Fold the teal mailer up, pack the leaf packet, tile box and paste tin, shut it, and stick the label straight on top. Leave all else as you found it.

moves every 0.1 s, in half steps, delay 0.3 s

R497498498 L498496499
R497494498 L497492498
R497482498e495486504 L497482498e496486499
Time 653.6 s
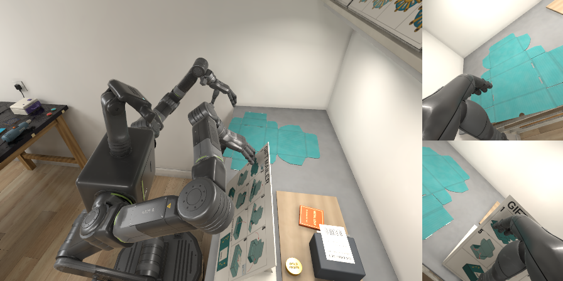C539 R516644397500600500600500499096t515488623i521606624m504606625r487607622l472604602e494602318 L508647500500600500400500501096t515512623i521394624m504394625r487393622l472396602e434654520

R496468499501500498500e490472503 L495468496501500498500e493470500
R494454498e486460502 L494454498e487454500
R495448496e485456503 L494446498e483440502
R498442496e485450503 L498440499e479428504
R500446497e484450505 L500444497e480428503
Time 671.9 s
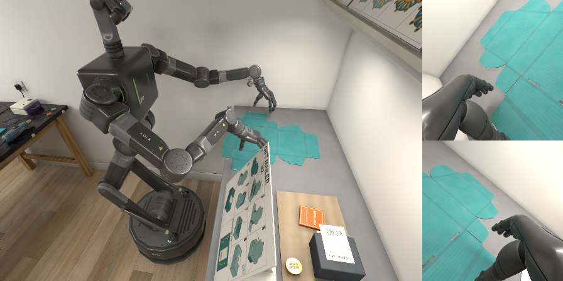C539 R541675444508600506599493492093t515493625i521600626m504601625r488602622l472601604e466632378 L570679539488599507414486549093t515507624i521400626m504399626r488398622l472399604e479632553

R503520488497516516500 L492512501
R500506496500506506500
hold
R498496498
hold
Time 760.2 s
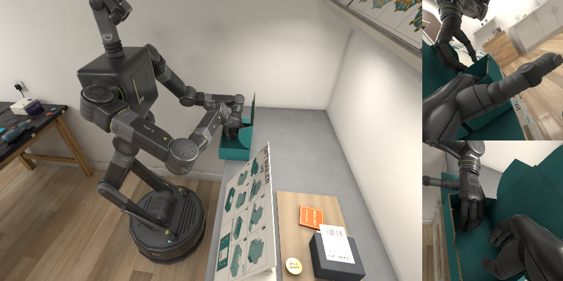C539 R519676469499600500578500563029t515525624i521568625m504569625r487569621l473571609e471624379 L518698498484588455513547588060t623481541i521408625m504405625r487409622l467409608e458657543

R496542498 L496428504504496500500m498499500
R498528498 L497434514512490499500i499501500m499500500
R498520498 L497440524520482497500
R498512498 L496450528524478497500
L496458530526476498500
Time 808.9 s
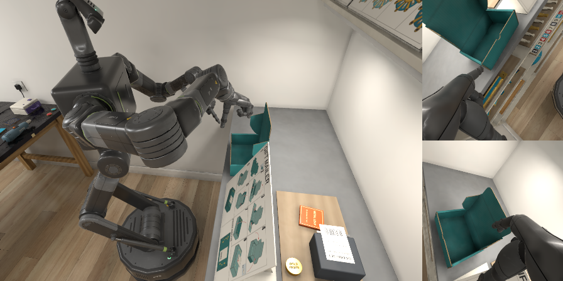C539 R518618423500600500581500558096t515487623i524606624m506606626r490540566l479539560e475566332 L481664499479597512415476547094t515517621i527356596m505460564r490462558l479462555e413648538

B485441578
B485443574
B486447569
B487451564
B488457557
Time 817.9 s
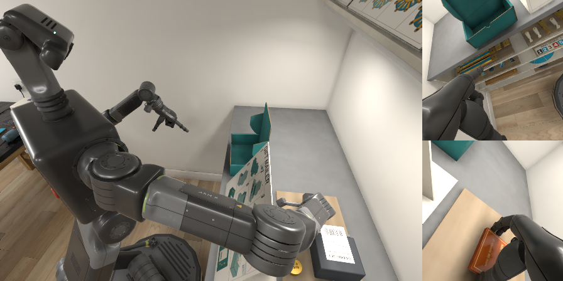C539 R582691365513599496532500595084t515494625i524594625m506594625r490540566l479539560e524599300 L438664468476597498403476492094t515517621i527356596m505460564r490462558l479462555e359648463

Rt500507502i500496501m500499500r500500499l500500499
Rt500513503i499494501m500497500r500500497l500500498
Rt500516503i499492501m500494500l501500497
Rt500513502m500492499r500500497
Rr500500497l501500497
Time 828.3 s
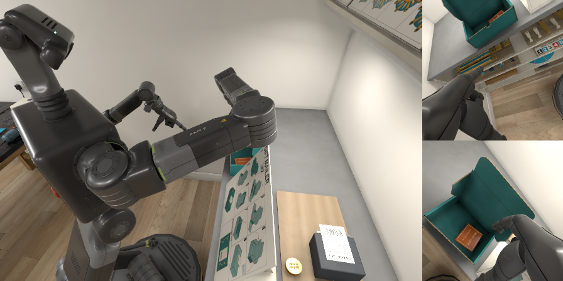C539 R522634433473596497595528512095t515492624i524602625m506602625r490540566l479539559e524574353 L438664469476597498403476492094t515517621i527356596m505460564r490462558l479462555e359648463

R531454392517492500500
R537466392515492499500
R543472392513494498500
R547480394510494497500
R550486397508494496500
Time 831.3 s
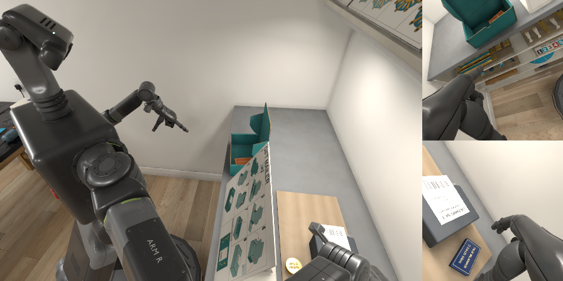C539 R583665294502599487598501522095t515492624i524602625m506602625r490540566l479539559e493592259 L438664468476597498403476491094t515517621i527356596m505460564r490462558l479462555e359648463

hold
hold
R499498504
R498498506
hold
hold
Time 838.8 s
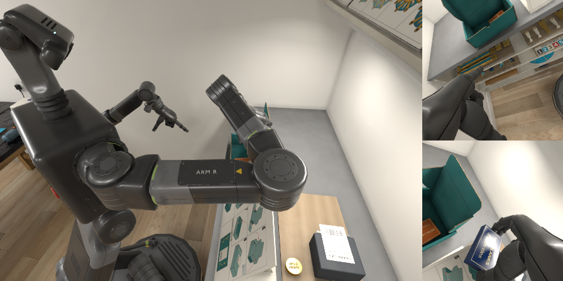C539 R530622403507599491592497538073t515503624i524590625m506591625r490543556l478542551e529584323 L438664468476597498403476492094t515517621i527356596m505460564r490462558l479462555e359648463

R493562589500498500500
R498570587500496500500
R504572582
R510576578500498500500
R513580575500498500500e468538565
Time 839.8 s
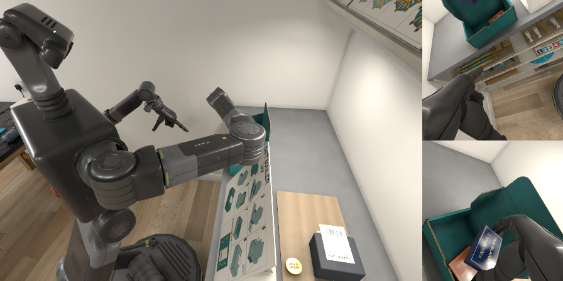C539 R528655448507599489591498542073t515503624i524590625m506591625r490543556l478542551e519599366 L438664469476597498403476492094t515517621i527356596m505460564r490462558l479462555e359647463

R507518509
hold
R502498494
hold
hold
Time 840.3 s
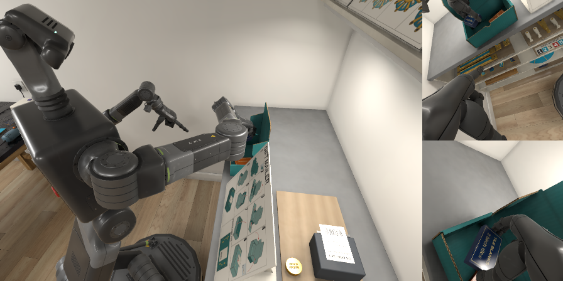C539 R532671460506599487590500543073t515503624i524590625m506591625r490543556l478542551e510607377 L438664469476597498403476492094t515517621i527356596m505460564r490462558l479462555e359648463

hold
R499498496
R500498494
hold
R501498496
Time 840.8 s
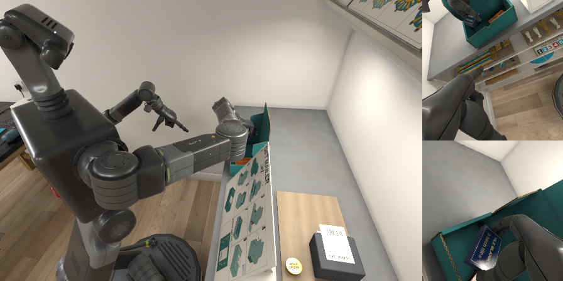C539 R532671460506599488590500543073t515503624i524590625m506591625r490543556l478542551e510607376 L438664469476597498403476492094t515517621i527356596m505460564r490462558l479462555e359648463

hold
hold
R505526498
R511552498
R512566496
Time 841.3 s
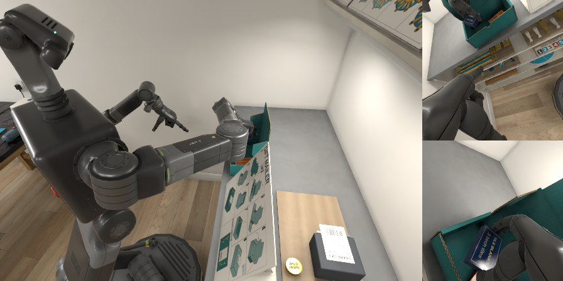C539 R532671459506599488590500543073t515503624i524590625m506591625r490543556l478542551e511607376 L438664469476597498403476492094t515517621i527356596m505460564r490462558l479462555e359648463

R508558496
R503554497
R501548498
R499534497
R499518497500500500500
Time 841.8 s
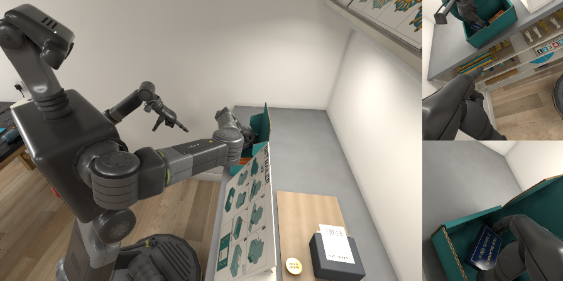C539 R534685459506599487590500543073t515503624i524590625m506591625r490543556l478542551e507613377 L438664469476597498403476492094t515517621i527356596m505460564r490462558l479462555e359648463

R501508498
R501506498
R501504498
R499500497
hold
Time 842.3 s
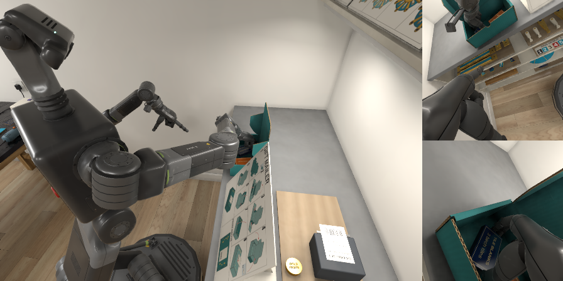C539 R534692459506599487590500543073t515503624i524590625m506591625r490543556l478542551e504618379 L438664469476597498403476492094t515517621i527356596m505460564r490462558l479462555e359648463

hold
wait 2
Rt501509500i500494500m500496500
Rt500503500i500498500m500499500
Rt500499500i500501500m500501500
Rt500499500i500502500m500502500
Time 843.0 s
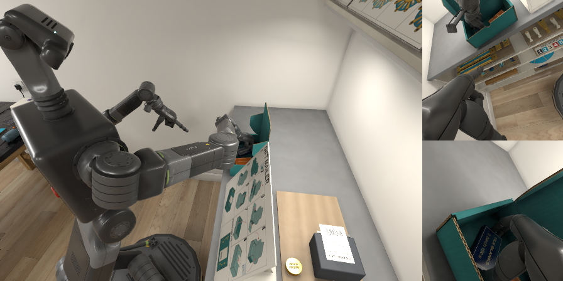C539 R534692459506599487590500543073t515503624i524590625m506591625r490543556l478542551e504618379 L438664469476597498403476492094t515517621i527356596m505460564r490462558l479462555e359648463

Rt500499500i500502500m500502500
Rt500498500i500502500m500502500
Rt500495500i500506500m500505500r500499501l500499501
Rt500494500i500507500m500506500r500499502l500500503
Rm500505500r500498506l500499504
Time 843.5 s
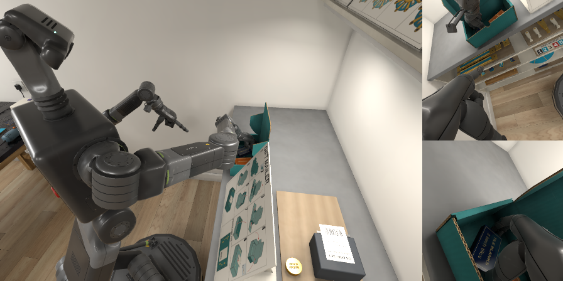C539 R534692459506599487590500543078t515500624i524593625m506593625r490543556l478542551e504618379 L438664469476597498403476492094t515517621i527356596m505460564r490462558l479462555e359648463

Ri500501500r500499504l501498506
Rr500499507
Rr500499505l500500502
Rr500499503l500500502
Rr500500501
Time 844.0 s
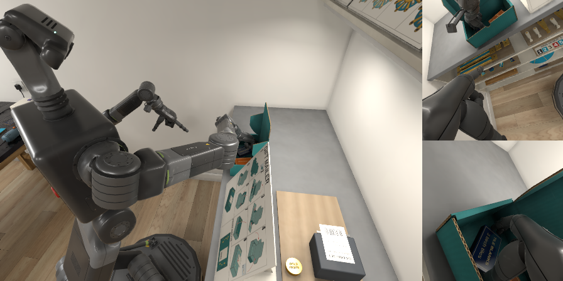C539 R534692459506599487590500543091t515494624i524600625m506600625r490541561l478540557e504618379 L438664469476597498403476492094t515517621i527356596m505460564r490462558l479462555e359648463

hold
Rl501499501
R501478498t500507500i500494500m500494500e508482501
R501444498t500512500i500488500m500489500
R501416496t500506501i500497500m500497500
R499408496t500521500i499490501m500490500r500500498l500500498
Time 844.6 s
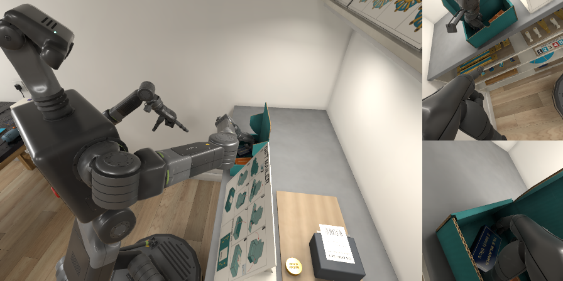C539 R534692459506599487590500543090t515494624i524599625m506600625r490540566l479539560e504618379 L438664469476597498403476492094t515517621i527356596m505460564r490462558l479462555e359648463

R492412497t500503500i500497500m500496500r500500501l500501500
R479422499t500512499i500493500m500493499r500500499l500500499
R470426483503496503500t500493499i500501499m500501500r500500501l500500501e529462474
R470420453510488508500e555460431
R480414425514482509500e569456397
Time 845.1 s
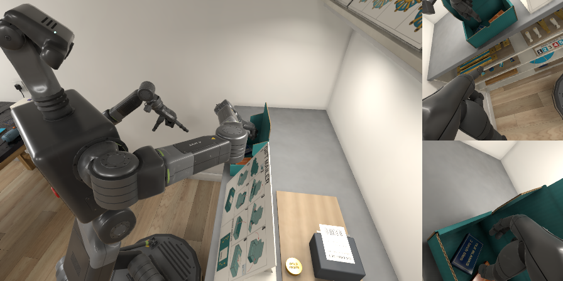C539 R533672459506599488590500543060t515511625i523586626m506587625r490540565l479539559e510608376 L438664469476597498403476492094t515517621i527356596m505460564r490462558l479462555e359648463

R487414412513478511500
R492414412510474512500
R496414411509470512500
R504418412507468509500
R512420409506464506500
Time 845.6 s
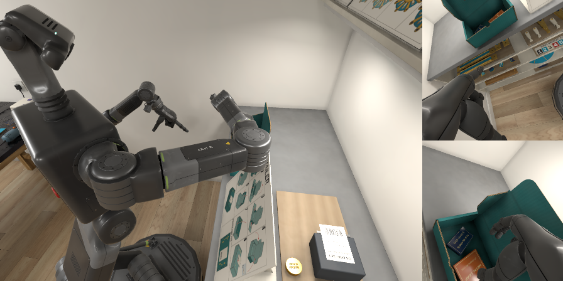C539 R528652445501600497584501554066t515506624i523587625m506588625r490540566l479539560e523599358 L438664468476597498403476492094t515517621i527356596m505460564r490462558l479462555e359648463

R517424406504462506500
R523430402502460505500e500472377
R525438401503460503500e490476380
R528444400503460503500
R532452395501460503500
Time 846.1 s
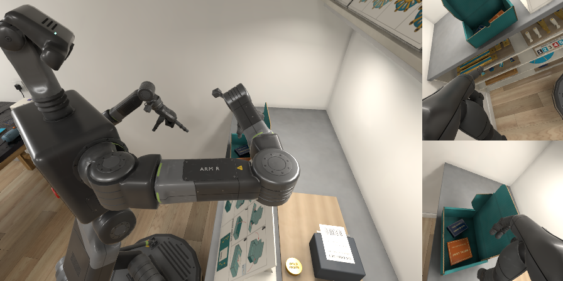C539 R530632423495600502564502577067t515506624i523587625m506588625r490540566l479539560e529591328 L438664469476597498403476492094t515517621i527356596m505460564r490462558l479462555e359648463

R535464391501462503500
R536474390502462501500
R534484389502462501500
R536492390502462501500
R538502390502464501500
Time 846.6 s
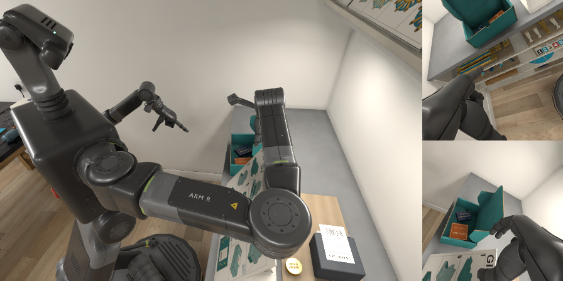C539 R538621397492600502535501594067t515506624i523587625m506588625r490540566l479539560e525588300 L438664468476597498403476492094t515517621i527356596m505460564r490462558l479462555e359648463

R537514392500464500500
R538528395501464498500
R537542403501464498500
R537556409499464496500
R533568416499468496500
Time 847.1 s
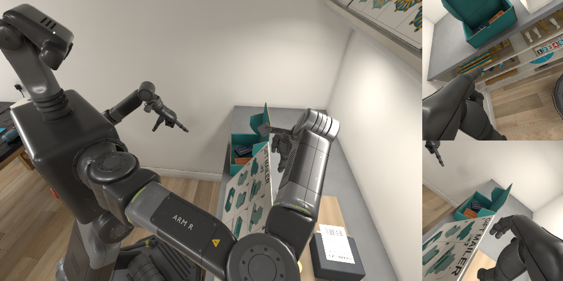C539 R548621369492600501504500600067t515506624i523587625m506588625r490540566l479539560e515589281 L438664468476597498403476492094t515517621i527356596m505460564r490462558l479462555e359648463

R526578422500472494500
R520584427500476489500
R514588426500482487500
R508588426503486486500
R500586423504490484500
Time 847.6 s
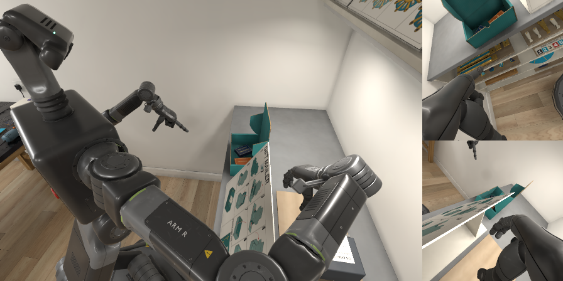C539 R557638347495600500476499597067t515506624i523587625m506588625r490540566l479539560e511590274 L438664468476597498403476492094t515517621i527356596m505460564r490462558l479462555e359648463

R496582422504492484500
R493576421504494484500
R495556438505496487500e480496480
R494528468e488500487
R498506495e499504496
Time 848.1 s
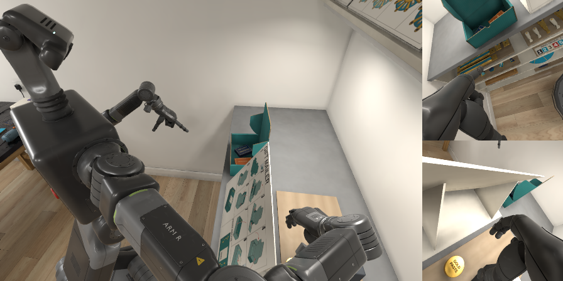C539 R558660327507600503466500594067t515506624i523587625m506588625r490540566l479539560e505588268 L438664468476597498403476492094t515517621i527356596m505460564r490462558l479462555e359648463

hold
hold
hold
hold
hold
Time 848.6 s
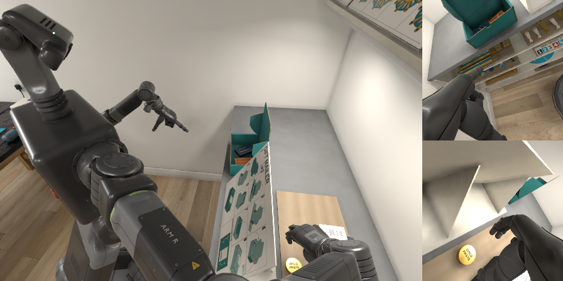C539 R558666321511599505465499594067t515506624i523587625m506588625r490540566l479539560e502587265 L438664468476597498403476491094t515517621i527356596m505460564r490462558l479462555e359648463

R499496504
R498496506
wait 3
R497528503
R497558503
R499572504
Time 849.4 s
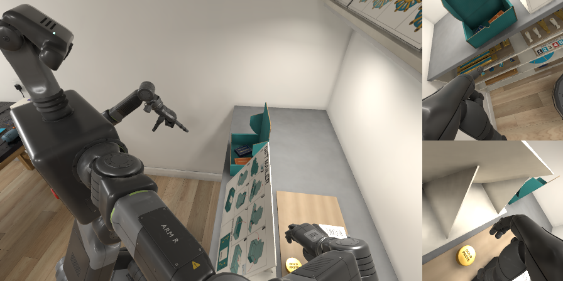C539 R558666321511599505465500594067t515506624i523587625m506588625r490540566l479539560e502588265 L438664468476597498403476491094t515517621i527356596m505460564r490462558l479462555e359648463

R501564503
R499554502
R497548501
R497542501
R497538501
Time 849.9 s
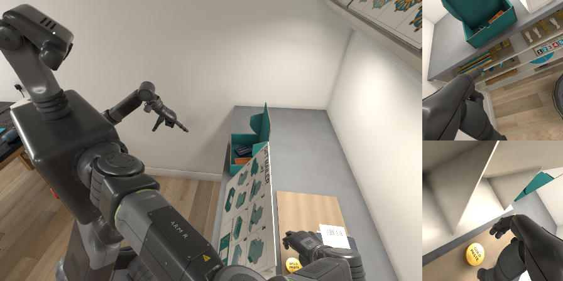C539 R558678322511599505465499594067t515506624i523587625m506588625r490540566l479539560e506590269 L438664468476597498403476491094t515517621i527356596m505460564r490462558l479462555e359648463

R499530502
R499520502
hold
R497502501
hold
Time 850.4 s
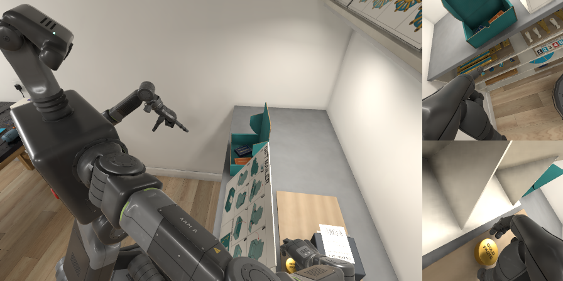C539 R558689322511599505465499594067t515506624i523587625m506588625r490540566l479539560e509594273 L438664468476597498403476491094t515517621i527356596m505460564r490462558l479462555e359648463

hold
hold
Rt500506500i500494500m500495500
hold
Rt500506500i500494500m500495500
Rt500505500i500495500m500495500
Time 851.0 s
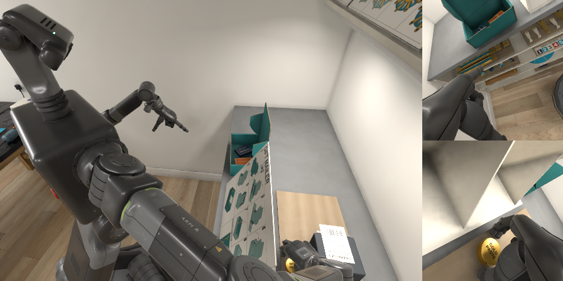C539 R557691322511599505465500594067t515506624i523587625m506588625r490540566l479539560e510595274 L438664468476597498403476491094t515517621i527356596m505460564r490462558l479462555e359648463

Rt500505500i500495500m500495500
Ri500495500m500495500
Rt500504500i500495500m500495500
Rt500499500i500501500m500495500
Rm500495500
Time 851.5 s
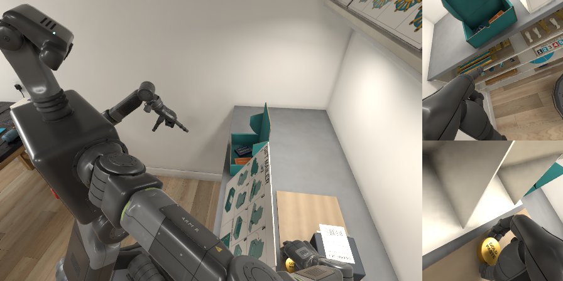C539 R557691322511599505465500594049t515514624i523578625m506580625r490540566l479539560e510595274 L438664468476597498403476491094t515517621i527356596m505460564r490462558l479462555e359648463

Rt500504500i500498500m500499499
Rt500511499i500495500m500498499r500500498l500500498
Rt501516498i500493499m500496498r500500497l501500497
Rt500513498m500494498r500500497
Rt500513498i499493499m500492498r500500497l501501497
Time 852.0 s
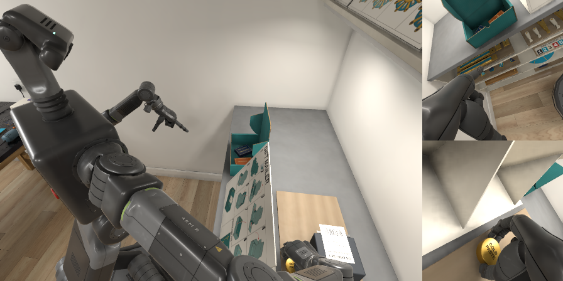C539 R557691322511599505465500594046t515515624i523576625m506575625r490540566l479539560e510595274 L438664468476597498403476491094t515517621i527356596m505460564r490462558l479462555e359648463

Ri499493499r500500497
Rt501513498m500493499r500500497l500500498
Rr500500497l500500498
R499496502
R499490502r500501498l500501498
R499478502
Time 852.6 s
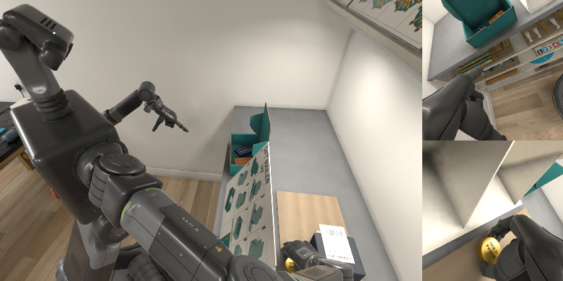C539 R557691322511599505465500594044t515517624i524575625m506575625r490540560l479540555e510595274 L438664468476597498403476492094t515517621i527356596m505460564r490462558l479462555e359648463

R500454500
R499432504r499501498l500501499
R503414527497500503500
R508406550495500507500
R511402564495500509500r500502499l500500499
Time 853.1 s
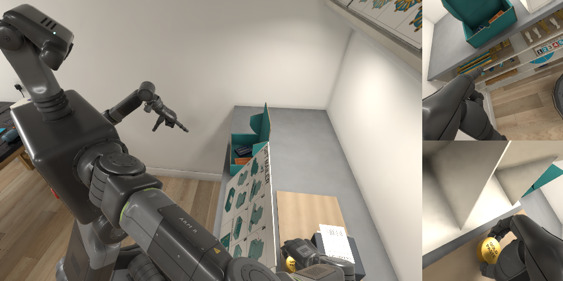C539 R558687322511599505465500594044t515517624i524575625m506575625r491541558l479541552e508593272 L438664468476597498403476492094t515517621i527356596m505460564r490462558l479462555e359648463

R510404567495502509500
R507406569497502509500
R505406568497502508500
R502404571497502508500
R498406571495504507500
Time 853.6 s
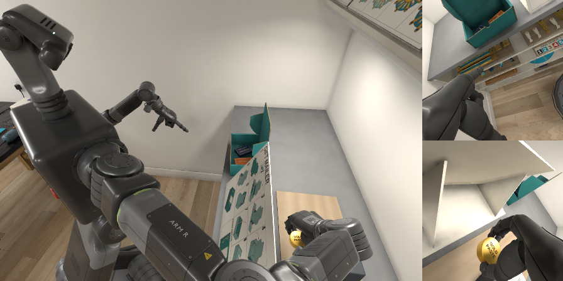C539 R559664333507600501465501594044t515517624i524575625m506575625r490543556l478542551e508590271 L438664468476597498403476491094t515517621i527356596m505460564r490462558l479462555e359648463

R493408572498506506500
R488410574499508504500e524490532
R480414578499510504500e524486532
R471422581499512502500
R459434583500518500500
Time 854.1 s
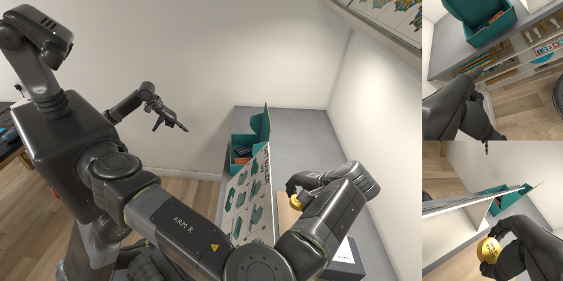C539 R560641350501600498468502595044t515517624i524575625m506575625r490543556l478542551e513591278 L438664468476597498403476492094t515517621i527356596m505460564r490462558l479462555e359648463

R448440585503522499500
R441454587503526497500
R436466589504530495500
R430482594504534495500e515488529 Le499500502
R432494594502536494500e519488541
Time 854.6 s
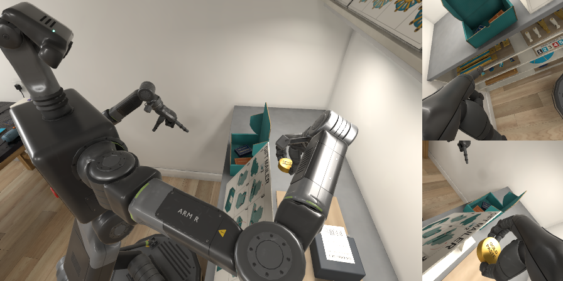C539 R552623371499600498481502598044t515517624i524575625m506575625r490543556l478542551e518588286 L438664468476597498403475492094t515517621i527356596m505460564r490462558l479462555e359647462

R436510596502538494500e525492554
R439524597502538494500e528494570
R446536595499538496500
R454546592499538497500
R460558592499538497500
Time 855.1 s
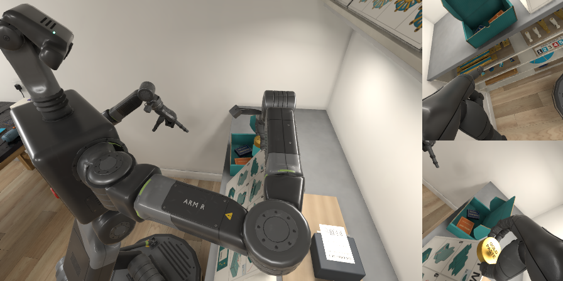C539 R536619394504600499510500600044t515517624i524575625m506575625r490543556l478542551e523586295 L438664468476597498403476492094t515517621i527356596m505460564r490462558l479462555e359648463

R467564590499538497500
R475570587499538497500
R483574581499538497500
R492582576497538497500e493534608
R500588566497538497500e485536599
